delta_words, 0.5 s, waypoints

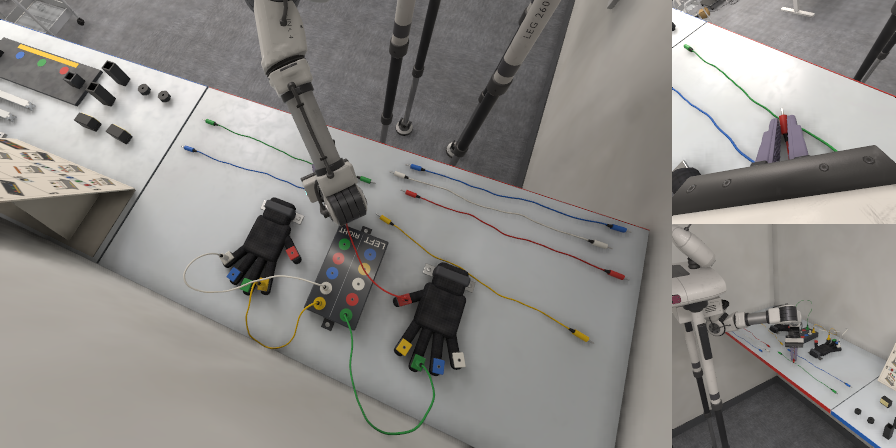R -89 664 347, -31 66 69, 91 0 41, 11. Base. Camera 1534, -7 95 29, 100 7 0

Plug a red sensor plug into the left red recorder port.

R right 1 up 36 near 4 tipnear 5 cw 2 tipright 2 close 11
